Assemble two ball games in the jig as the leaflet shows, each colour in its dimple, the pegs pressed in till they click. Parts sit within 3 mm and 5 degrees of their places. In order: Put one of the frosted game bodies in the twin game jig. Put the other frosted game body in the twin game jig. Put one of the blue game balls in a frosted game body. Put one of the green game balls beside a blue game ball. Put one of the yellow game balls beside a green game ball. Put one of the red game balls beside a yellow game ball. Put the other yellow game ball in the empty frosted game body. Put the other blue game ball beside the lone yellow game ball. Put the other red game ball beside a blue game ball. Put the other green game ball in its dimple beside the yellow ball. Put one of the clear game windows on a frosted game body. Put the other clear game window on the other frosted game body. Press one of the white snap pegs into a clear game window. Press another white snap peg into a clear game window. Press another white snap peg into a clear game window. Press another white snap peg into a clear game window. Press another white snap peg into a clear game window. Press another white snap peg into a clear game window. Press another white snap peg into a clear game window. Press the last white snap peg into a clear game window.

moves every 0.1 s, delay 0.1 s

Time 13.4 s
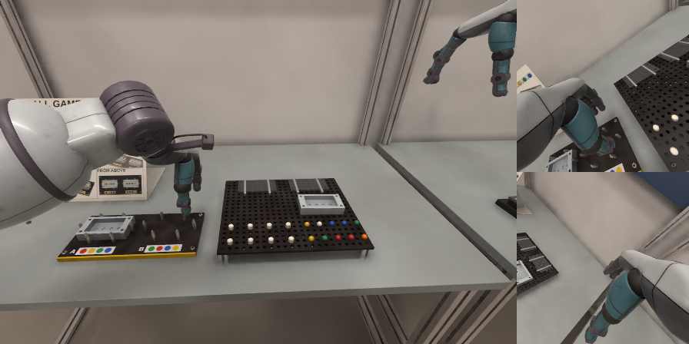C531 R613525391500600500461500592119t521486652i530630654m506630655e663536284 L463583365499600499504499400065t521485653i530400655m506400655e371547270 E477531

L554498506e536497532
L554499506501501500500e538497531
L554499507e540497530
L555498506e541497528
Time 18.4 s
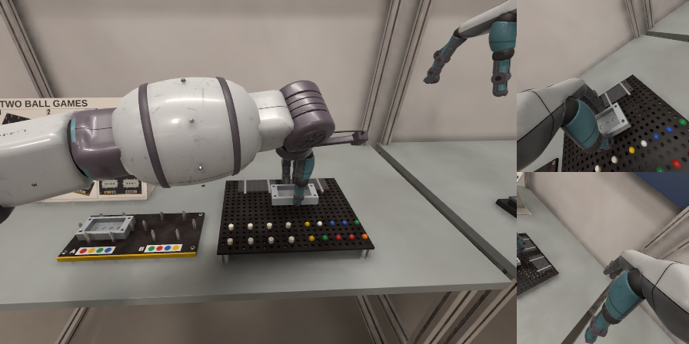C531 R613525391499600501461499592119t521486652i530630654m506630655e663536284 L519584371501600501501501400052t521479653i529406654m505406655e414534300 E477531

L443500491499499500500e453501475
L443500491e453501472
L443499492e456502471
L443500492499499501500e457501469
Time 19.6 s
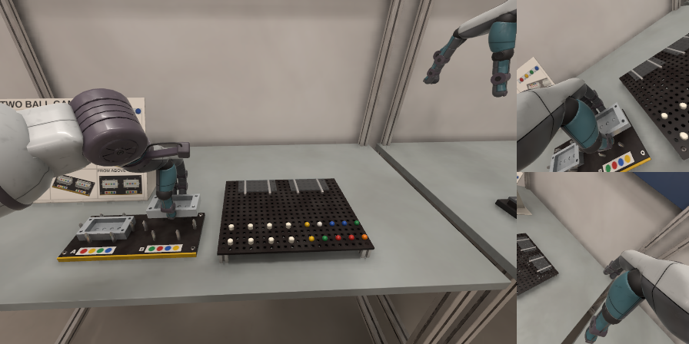C531 R613525391500600501461499592119t521486652i530630654m506630655e663536284 L450585361501600501504501400052t521479653i529406654m505406655e362537260 E477531

L491514499
L499511500500500501500
L501508500
L500504500
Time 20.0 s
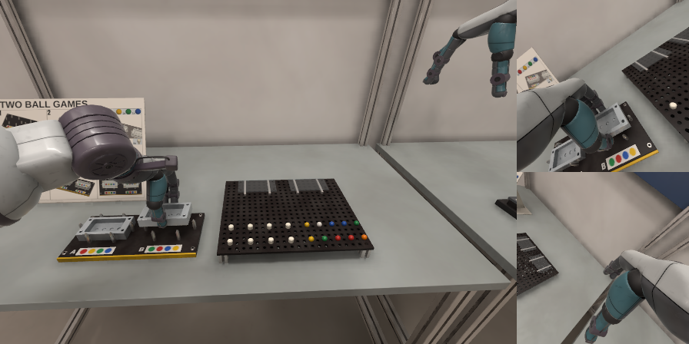C531 R613526391500600501461499592119t521486652i530630654m506630655e663536284 L446591360500600500504500400052t521479653i530406654m505406655e359540256 E477531

L500501500
hold
hold
L500501501
L501503501501501500500
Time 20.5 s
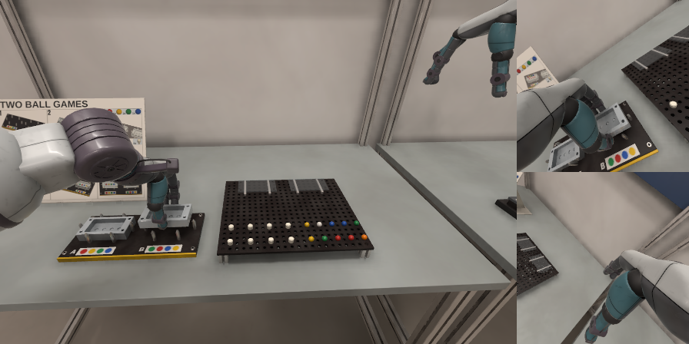C531 R613525391500600501461499592119t521486652i530630654m506630655e663536284 L446591360500600500504500400052t521479653i530406654m505406655e360541257 E477531

L501505501
L500506500
L499506500
L500507500
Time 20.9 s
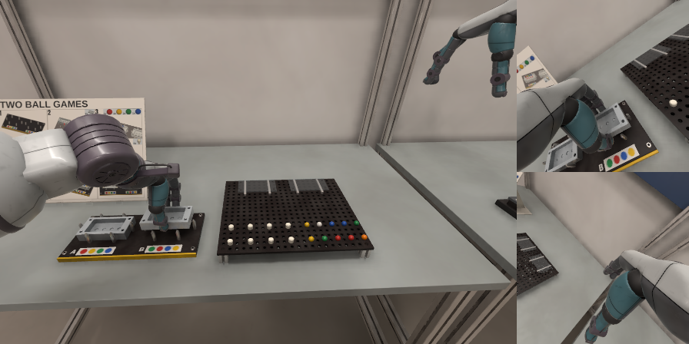C531 R613525391500600501461499592119t521486652i530630654m506630655e663536284 L446594361500600501503501400052t521479653i530406654m505406655e360542257 E477531

L500509500
L500510500e500502500
L500510500
L500509500
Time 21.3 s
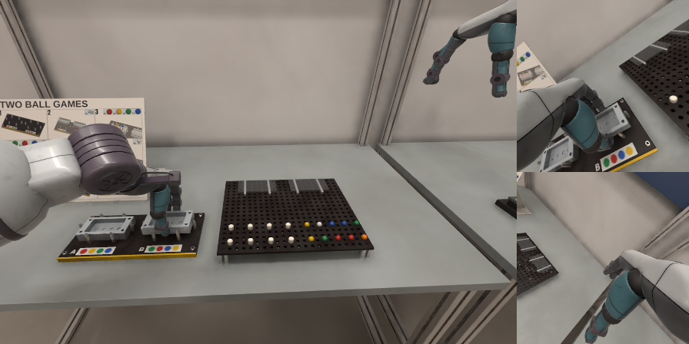C531 R613525391500600501461499592119t521486652i530630654m506630655e663536284 L446597361500600501503501400052t521479653i530406654m505406655e359544256 E477531

L500507500
L500504500
L500502500
hold
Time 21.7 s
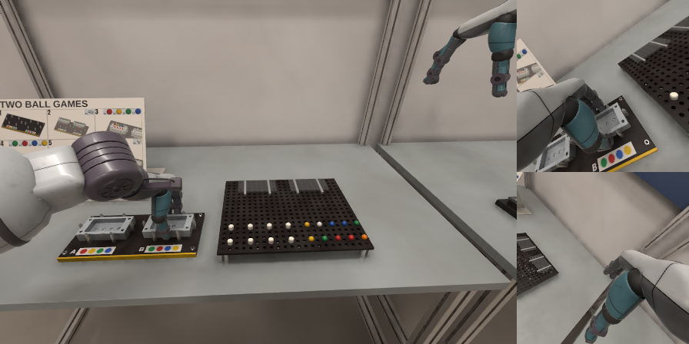C531 R613525391500600501461499592119t521486652i530630654m506630655e663536284 L446600361500600501503501400052t521479653i530406654m505406655e360545256 E477531

hold
Lt501478496i500514498m501508498
Lt500493499i500505499m500503499
Lt500501500i500499500m499500500
Lm500499500
Li500499500m500499500
Lt501500500i500499500m500499500
Lt500502500i500497500m500497500
Lt500505500i500494500m500495500
Li500496500
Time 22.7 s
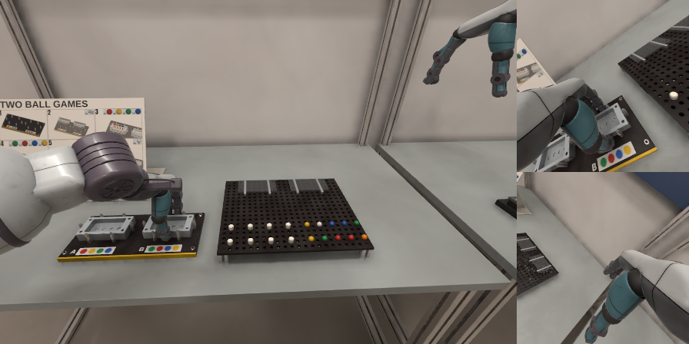C531 R613525391500600501461499592119t521486652i530630654m506630655e663536284 L446600361500600501503501400059t521482653i530403655m505402655e359545256 E477531

Lt500502500
L500499500
L500495500
L500490500m501500500
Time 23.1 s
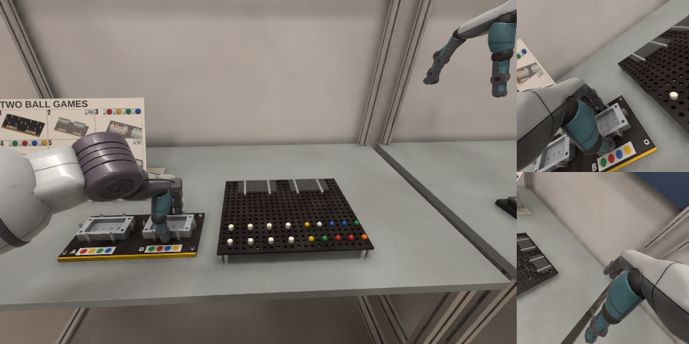C531 R613525391500600501461499592119t521486652i530630654m506630655e663536284 L446600361500600501503501400066t521485653i530400655m505399655e359545256 E477531

L500484500
L500481500
L500482500e500488501
L500486500
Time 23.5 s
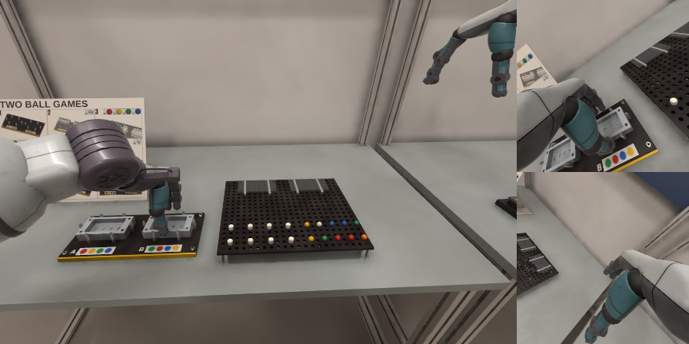C531 R613525391500600501461499592119t521486652i530630654m506630655e663536284 L446594361500600501504501400065t521485653i530400655m506399655e359543256 E477531

L500491500
hold
hold
hold
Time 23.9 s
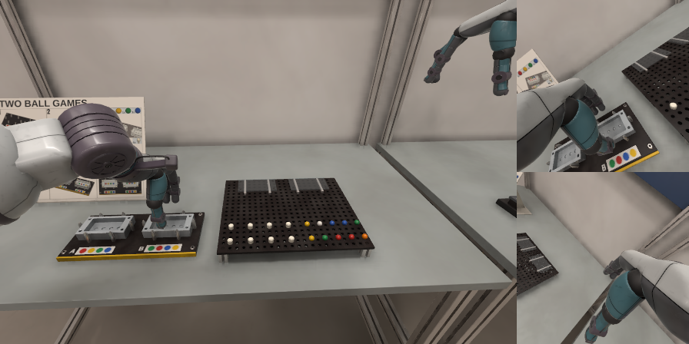C531 R613525391500600501461499592119t521486652i530630654m506630655e663535284 L446590360500600501503501400065t521485653i530400655m506399655e359539256 E477531

Li500498500m500501499
Lt500506501i498491501m500514494
Lt500517501i495481501m501536475
Lt500524499i493480499m502542453
Lt501519498i494482497m502528449
Lt501513498m501510471
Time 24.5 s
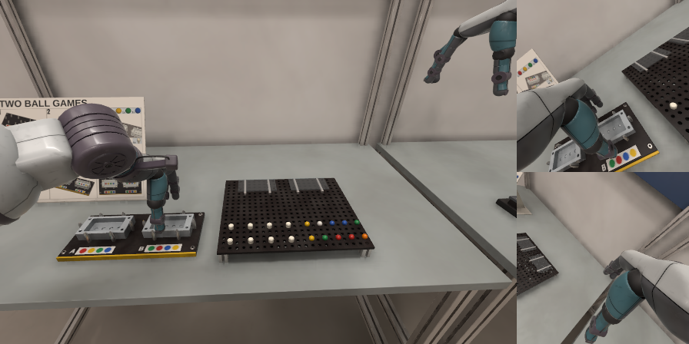C531 R613525391500600501461499592119t521486652i530630654m506630655e663536284 L446590360500600501504501400072t521501654i525381655m507436627e359539256 E477531

Lm501503490
Lm500500495
hold
L500499500t500497501i500503501
